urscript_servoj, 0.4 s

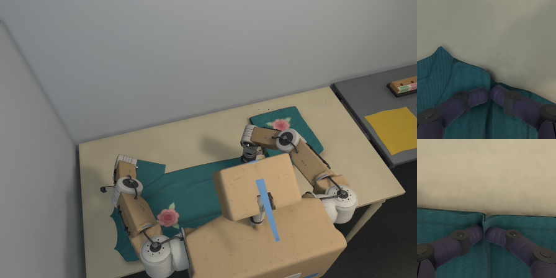R joints 83 2 -126 47 -56 18 -37, 479 -181 13, 0 0 -100, -100 0 0, 1, tips 0 -11 141, 0 6 140. L joints 78 19 -122 30 -64 9 -70, 487 441 13, 0 26 -97, 100 -1 0, 0, tips 0 12 142, 0 -5 140. Torso joints 535. Base. Camera -306 209 1409, 59 -15 -80, -28 -96 -3
servoj([1.4515, 0.0286, -2.2073, 0.8223, -0.9857, 0.3099, -0.6393]) # right
rq_move(254) # right
set_thumb([0.000, -0.011, 0.141]) # right
set_index([0.000, 0.006, 0.140]) # right
servoj([1.3606, 0.3263, -2.1358, 0.5279, -1.1205, 0.1579, -1.2224]) # left
rq_move(255) # left
set_thumb([0.000, 0.012, 0.142]) # left
set_index([0.000, -0.005, 0.140]) # left
set_torso([0.535])
set_base([0.000, 0.000, 0.0000])

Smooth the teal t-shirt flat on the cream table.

servoj([1.4494, 0.0265, -2.2093, 0.8170, -0.9857, 0.3140, -0.6408]) # right
rq_move(236) # right
set_thumb([0.000, -0.016, 0.145]) # right
set_index([0.000, 0.013, 0.145]) # right
servoj([1.3585, 0.3238, -2.1381, 0.5224, -1.1199, 0.1617, -1.2238]) # left
rq_move(239) # left
set_thumb([0.000, 0.015, 0.145]) # left
set_index([0.000, -0.012, 0.145]) # left
set_base([0.000, 0.000, 0.0001])
